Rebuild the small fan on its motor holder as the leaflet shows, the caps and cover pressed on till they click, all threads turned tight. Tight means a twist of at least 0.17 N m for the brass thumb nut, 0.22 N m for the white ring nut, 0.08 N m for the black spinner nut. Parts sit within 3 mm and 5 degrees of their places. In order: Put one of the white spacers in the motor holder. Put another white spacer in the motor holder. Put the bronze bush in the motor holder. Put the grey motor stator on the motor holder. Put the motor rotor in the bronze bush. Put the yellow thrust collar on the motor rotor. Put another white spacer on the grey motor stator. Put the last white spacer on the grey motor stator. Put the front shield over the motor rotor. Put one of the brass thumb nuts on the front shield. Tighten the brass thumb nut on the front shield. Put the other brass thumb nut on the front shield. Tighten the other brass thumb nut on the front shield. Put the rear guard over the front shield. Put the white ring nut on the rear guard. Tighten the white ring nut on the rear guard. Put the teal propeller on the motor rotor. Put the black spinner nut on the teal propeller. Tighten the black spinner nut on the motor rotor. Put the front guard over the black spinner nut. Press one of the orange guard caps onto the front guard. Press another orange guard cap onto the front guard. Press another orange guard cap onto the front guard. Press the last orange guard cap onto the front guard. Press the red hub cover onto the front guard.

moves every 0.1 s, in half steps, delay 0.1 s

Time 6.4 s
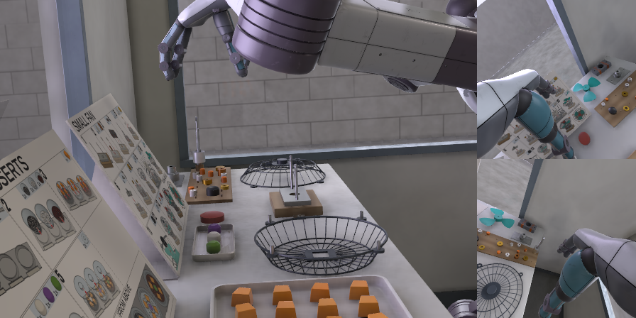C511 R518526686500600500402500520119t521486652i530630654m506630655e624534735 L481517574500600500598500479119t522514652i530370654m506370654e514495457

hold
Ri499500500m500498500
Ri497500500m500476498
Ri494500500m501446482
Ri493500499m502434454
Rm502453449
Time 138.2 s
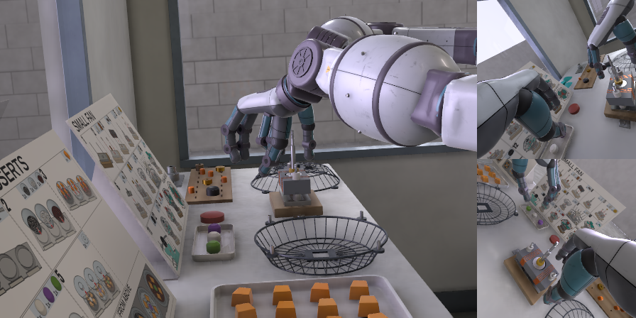C511 R524566594500600500411500454078t521502655i527615657m507586646e600513710 L503558540476594524566534433040t522472653i530412654m506412654e589528410

Ri505506498m502519500
hold
Rm500505500
hold
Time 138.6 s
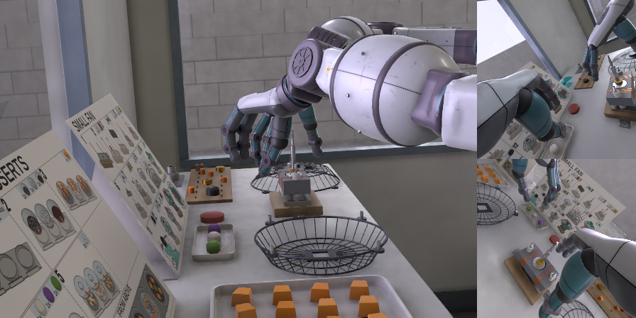C511 R524566594500600500411500454119t521486652i534630653m509630654e600513710 L503558540476594524566534433040t522472653i530412654m506412654e589528410

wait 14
R486490511t500506501i500495501m500499500
R470484525t500509501i500492501m500495500
R445490548t500511501i500490501m500492500
R430506563t500511500i500490500m500490500
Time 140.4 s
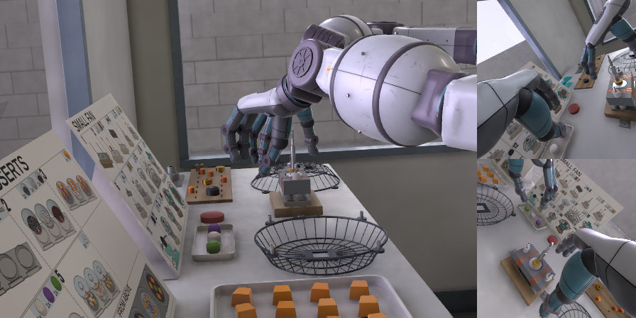C511 R520564597500600500411500454111t522494653i534623655m509627654e601513711 L503558540476594524566534433040t522472653i530412654m506412654e589528410

R419514573t500511500i500490500m500489500e509506507
R417516571t500511500i500489500m500489500e502504502
R417514571t500510500i500489500m500489500e498504498
R419514571t500511500i500489500m500489500e491508493
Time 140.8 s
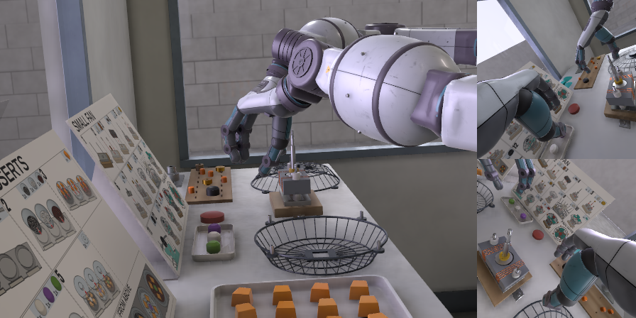C511 R506566609501600500411501454087t522506653i534611655m509615654e602514711 L503558541476594524566534433040t522472653i530412654m506412654e589529410

R419514573t500511500i500490500m500489500e488508492
R417514573t500510500i500490500m500489500e486508492
R417514571t500509500i500495500m500490500
R419514571t500502500i500495500m500495500
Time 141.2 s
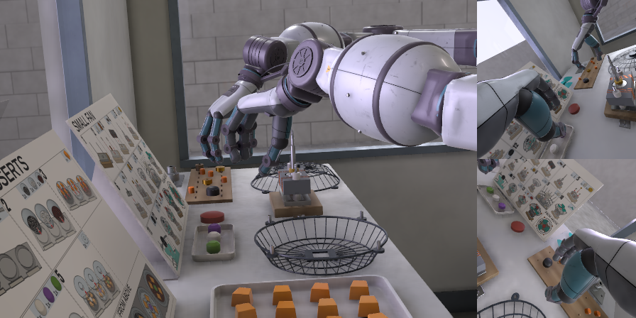C511 R489569623501600500411501454060t522519653i534597655m509601655e600515710 L503558540476594524566534433040t522472653i530412654m506412654e589528410

R419510571t500502500i500496500m500495500
R419514573t500498500i500499500m500499500
R417516571502500502500t500503500i500499500m500498500e467506473
R417514571t499500500i500499500m500499500
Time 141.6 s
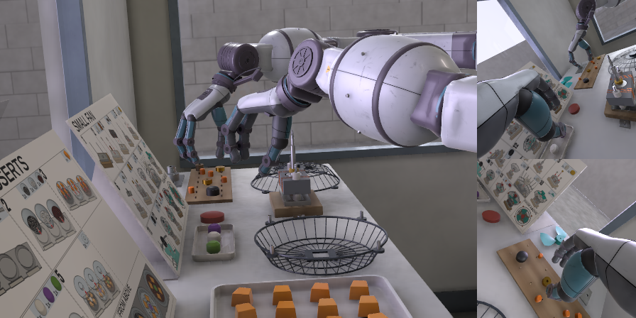C511 R471572639501600499411500454051t522522653i534593655m509594654e593518705 L503558540476594524566534433040t522472653i530412654m506412654e589529410

R419514569i500499500
R424516566t500504500i500497500m500497500
R436512554t500501500i500499500m500499500
R454508540t500503500i500499500m500499500
